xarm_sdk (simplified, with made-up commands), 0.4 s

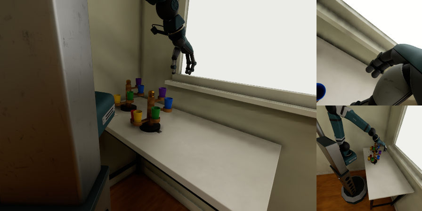R 317 -337 304, 1 3 -100, 55 -83 -2, 62, tips 15 8 124, 21 85 125, 4 85 125. Base. Camera -327 -231 367, 94 -3 -33, -1 -100 6
arm.set_servo_cartesian([317.2, -337.2, 304.3, -179.1, -1.3, 33.4])
arm.set_gripper_position(553)
arm.move_thumb(15.5, 7.8, 124.3)
arm.move_index(20.9, 85.2, 125.1)
arm.move_middle(3.8, 85.2, 125.4)
base.move(0.0, 0.0, 0.0)

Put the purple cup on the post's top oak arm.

arm.set_servo_cartesian([299.2, -348.5, 302.5, -180.0, -0.1, 32.4])
arm.move_thumb(15.5, 7.9, 124.3)
arm.move_index(20.8, 85.3, 125.1)
arm.move_middle(3.8, 85.3, 125.3)
base.move(0.1, 0.0, 0.0)
